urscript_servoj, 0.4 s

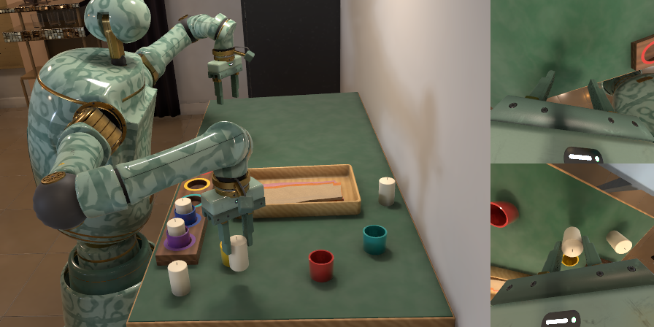R joints 142 86 -117 113 -125 120 -136, 433 -449 899, -1 0 -100, -85 -53 0, 37. L joints 135 66 -97 134 152 -118 71, 387 257 958, -1 -1 -100, -60 -80 1, 64. Torso joints 180. Base. Camera 507 -1266 1467, -5 90 -44, 100 2 -8
servoj([2.4779, 1.5072, -2.0503, 1.9729, -2.1828, 2.0865, -2.3765]) # right
rq_move(170) # right
servoj([2.3567, 1.1466, -1.6925, 2.3317, 2.6521, -2.0518, 1.2444]) # left
rq_move(106) # left
set_torso([0.180])
set_base([0.000, 0.000, 0.0000])

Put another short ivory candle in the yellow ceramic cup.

servoj([2.4924, 1.4686, -1.9940, 2.0722, -2.1536, 2.1474, -2.2567]) # right
rq_move(183) # right
set_base([0.000, 0.000, -0.0004])
